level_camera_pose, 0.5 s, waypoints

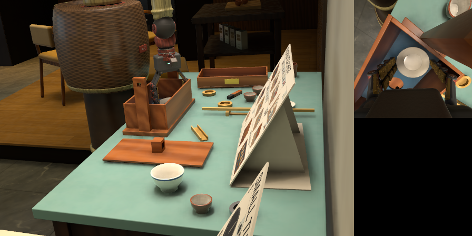R -66 496 1504, 0 100 1, 93 0 37, 103. Base. Camera 1313, -3 35 93, 100 9 0
R483624626500600501593500537103 B500500500

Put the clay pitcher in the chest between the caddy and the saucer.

R485575628500600501594499533103
